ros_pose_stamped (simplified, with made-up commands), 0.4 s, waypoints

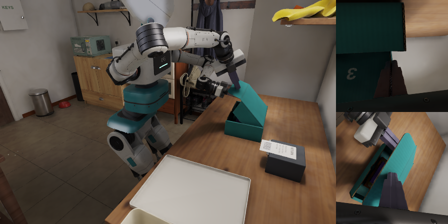R 523 3 216, 31 47 -83, 83 30 48, 0. L 575 129 114, 98 1 -21, -2 100 -8, 2. Base. Camera 582 -931 519, -37 82 -44, 92 40 -2
right_pose: {position: {x: 0.5228, y: 0.0033, z: 0.2162}, orientation: {x: 0.515, y: 0.805, z: 0.294, w: 0.004}}
right_gripper: {position: 0.0000}
left_pose: {position: {x: 0.5753, y: 0.1292, z: 0.1140}, orientation: {x: -0.034, y: 0.777, z: -0.023, w: 0.628}}
left_gripper: {position: 0.0025}
base: {forward: 0.0000, left: 0.0000, turn_left: 0.000}

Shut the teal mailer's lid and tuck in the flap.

right_pose: {position: {x: 0.5168, y: 0.0024, z: 0.1694}, orientation: {x: 0.512, y: 0.809, z: 0.289, w: 0.001}}
left_pose: {position: {x: 0.5771, y: 0.1303, z: 0.1152}, orientation: {x: -0.037, y: 0.782, z: -0.018, w: 0.622}}
left_gripper: {position: 0.0000}
base: {forward: 0.0000, left: 0.0001, turn_left: 0.000}
